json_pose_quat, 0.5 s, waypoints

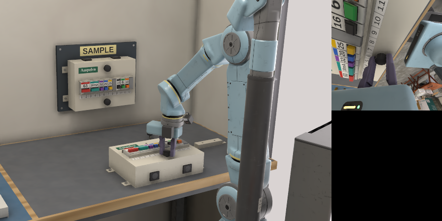R 366 -59 86, 0 0 -100, -95 -32 0, 24. Base. Camera -511 980 621, 63 -72 -28, -75 -66 4
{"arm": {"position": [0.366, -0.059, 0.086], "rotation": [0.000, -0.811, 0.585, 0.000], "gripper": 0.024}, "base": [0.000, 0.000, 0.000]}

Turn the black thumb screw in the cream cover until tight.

{"arm": {"position": [0.367, -0.049, 0.086], "rotation": [0.000, -0.511, 0.859, 0.000], "gripper": 0.019}}
